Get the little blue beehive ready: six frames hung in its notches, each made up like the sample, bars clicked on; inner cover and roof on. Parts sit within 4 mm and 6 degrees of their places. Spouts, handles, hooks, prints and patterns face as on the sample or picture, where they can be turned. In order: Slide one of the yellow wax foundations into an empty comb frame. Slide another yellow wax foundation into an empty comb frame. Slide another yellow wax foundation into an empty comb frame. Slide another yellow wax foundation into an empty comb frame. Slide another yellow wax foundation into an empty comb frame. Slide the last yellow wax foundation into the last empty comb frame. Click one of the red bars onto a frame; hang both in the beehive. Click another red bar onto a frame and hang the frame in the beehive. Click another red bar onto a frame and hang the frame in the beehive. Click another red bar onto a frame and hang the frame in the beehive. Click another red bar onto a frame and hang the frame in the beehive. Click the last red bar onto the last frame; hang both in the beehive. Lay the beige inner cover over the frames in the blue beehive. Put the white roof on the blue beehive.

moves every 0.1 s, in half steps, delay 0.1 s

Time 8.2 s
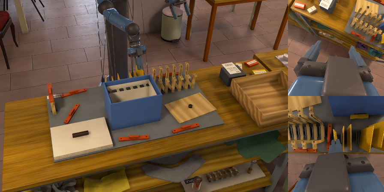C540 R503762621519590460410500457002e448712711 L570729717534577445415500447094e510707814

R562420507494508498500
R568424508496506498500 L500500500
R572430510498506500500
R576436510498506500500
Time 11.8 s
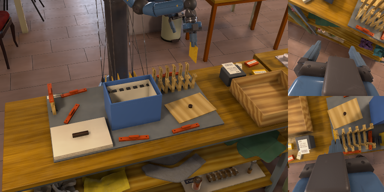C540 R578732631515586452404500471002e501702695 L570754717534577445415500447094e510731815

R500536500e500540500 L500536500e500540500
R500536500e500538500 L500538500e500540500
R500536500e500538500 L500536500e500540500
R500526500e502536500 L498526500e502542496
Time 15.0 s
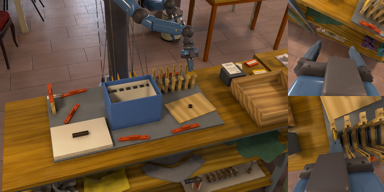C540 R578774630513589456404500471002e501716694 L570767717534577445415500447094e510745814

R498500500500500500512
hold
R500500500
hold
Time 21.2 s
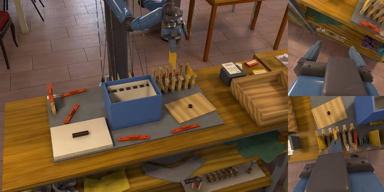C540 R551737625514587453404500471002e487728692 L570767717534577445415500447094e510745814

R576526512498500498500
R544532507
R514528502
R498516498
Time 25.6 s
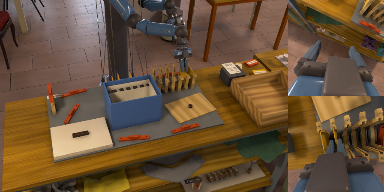C540 R568771627513590458404500471014e492724694 L570767717534577445415500447094e510745814

R478434496
R448454489
R416482484500498502500
R402498480
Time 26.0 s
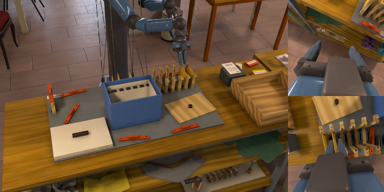C540 R562759626513590457404500471017e490726693 L571767717534577445415500447094e510745814

R400502480
R402504480
R404502480502498500500
R404502480
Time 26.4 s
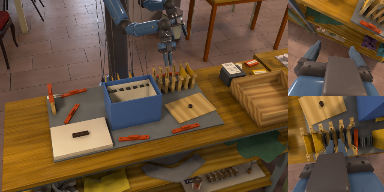C540 R541759622513590458405500469017e476736695 L570767717534577445415500447094e510745814

R402502480
R404502480
R404500480500498500500
R402500480
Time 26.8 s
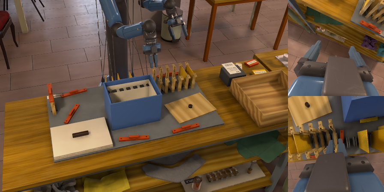C540 R519759617514590459405500468017e464742696 L570767717534577445415500447094e510745814

R404502482
R408506482500498502500
R414512482
R444526489
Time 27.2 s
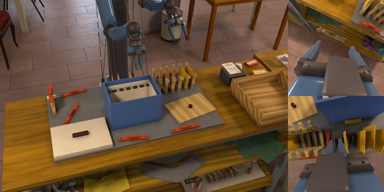C540 R498760613515590459406500467017e454745698 L570767717534577445415500447094e510745814

R478536496
R496524498
R500508500
hold
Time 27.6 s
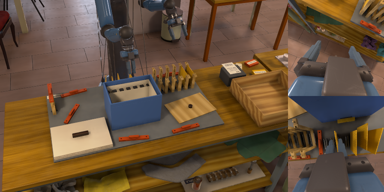C540 R490766611515590459406500466017e450747700 L570767717534577445415500447094e510745814

hold
hold
R500512502
R502524502
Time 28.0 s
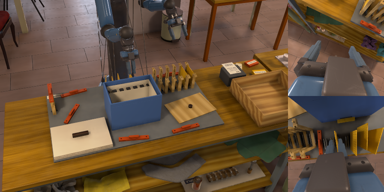C540 R490766612514590459406500467017e450747701 L570767717534577445415500447094e510745814

R502530502500502498500
R502532502
R500530502500500500500
R500526500500500500497
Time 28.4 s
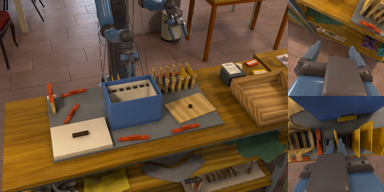C540 R491772612515590459405501467017e449748703 L570767717534577445415500447094e510745814

R500514500
R500504500
R500502500500500500497
hold
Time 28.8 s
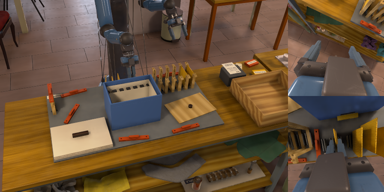C540 R491776612515590459405501467014e448748704 L570767717534577445415500447094e510745814

R498500500500500500497
hold
R500498500500500500497
hold
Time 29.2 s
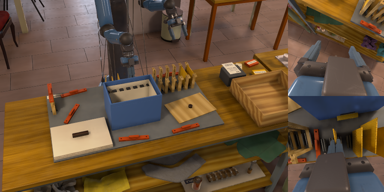C540 R491776612515590459405501467006e448748704 L570767717534577445415500447094e510745814

hold
hold
R500480502
R500456502
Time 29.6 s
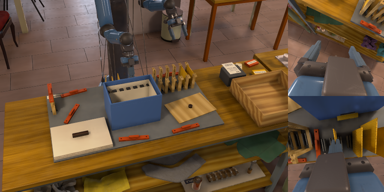C540 R491775612515590459405500467002e448748704 L570767717534577445415500447094e510745814

R508434500
R518426502498500502500
R546434507496502504500
R574446512494502506500
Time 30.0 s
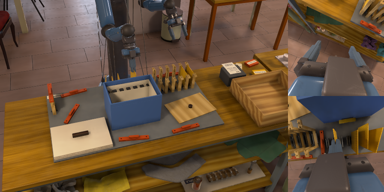C540 R494761612514589458405499468002e451746700 L570767717534577445415500447094e510745814

R584446512494500506500
R584444510494500506500
R580442508496500506500
R578442510496500504500
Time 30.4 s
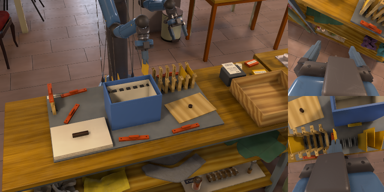C540 R512749615509588453405493468002e462742695 L570767717534577445415500447094e510745814

R582446512496500502500
R586452514
R592464516498500496500
R596478522498500494500
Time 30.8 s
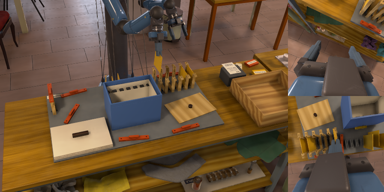C540 R531738618508587452405491469002e476734690 L570767717534577445415500447094e510745814

R595494526500502492500
R593506526500502490500
R579524524500502490500
R560536519500502490500
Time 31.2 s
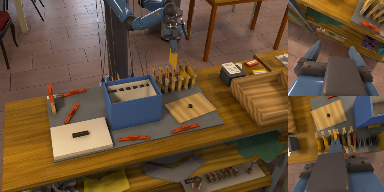C540 R552737623512586451405497470002e487727691 L570767717534577445415500447094e510745814

R532536511
R508528502
R498516500
hold
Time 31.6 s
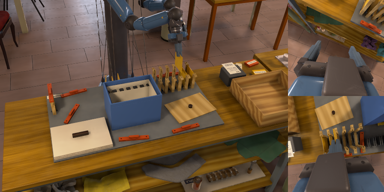C540 R558744625515586451404500471002e489727694 L570767717534577445415500447094e510745814

hold
R500498500
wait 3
R500506500
R500514502498502500500
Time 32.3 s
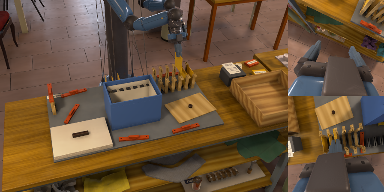C540 R558745625515586451404500471002e488728694 L570767717534577445415500447094e510745814

R500516502
R500512502
R500508504
R500506506
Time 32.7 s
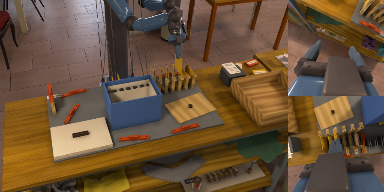C540 R558748625515585450404500472002e487729695 L570767717534577445415500447094e510745814

R500508500504500502500
R500512494510500502500
R502516492510500502500
R502524492508500502500
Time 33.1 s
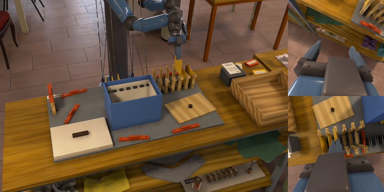C540 R558750625514587453404500472002e488728694 L570767717534577445415500447094e510745814

R500534496
R498542498
R500552500
R500560500
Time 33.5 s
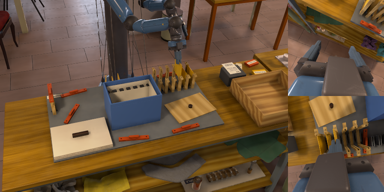C540 R558757624513589457404500472002e487728693 L570767717534577445415500447094e510745814

R500560502
R500554500
R500538500
R500524500
